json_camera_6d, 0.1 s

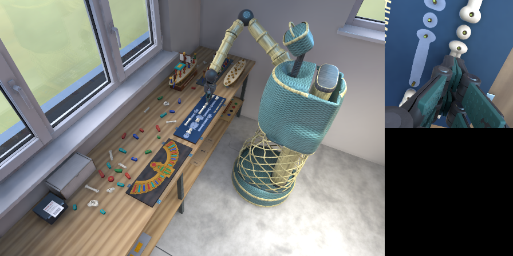R 131 -230 2010, -3 68 74, -90 -34 28, 0. Base. Camera 1348, 1 -68 -73
{"arm": {"position": [0.131, -0.230, 2.010], "rotation": [-0.444, 0.651, -0.615, -0.895, -0.344, 0.283], "gripper": 0.000}, "base": [0.000, 0.000, 0.000]}

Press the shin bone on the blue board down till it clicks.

{"arm": {"position": [0.131, -0.214, 2.025], "rotation": [-0.445, 0.647, -0.619, -0.896, -0.337, 0.291], "gripper": 0.000}, "base": [0.000, 0.000, 0.000]}
